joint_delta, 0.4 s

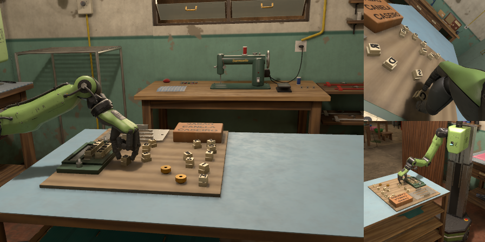R joints 12 19 102 -81 22, 530 -318 37, -4 -10 -99, 92 -38 0, 15, tips 15 26 124, 15 68 125, 6 44 74, -10 41 66. Torso joints 734. Base. Camera 572 -1284 407, 12 95 -27, 99 -14 -3

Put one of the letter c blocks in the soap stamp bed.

R500500499501500490t499507500i500492500m500500500r500500500 B500500500
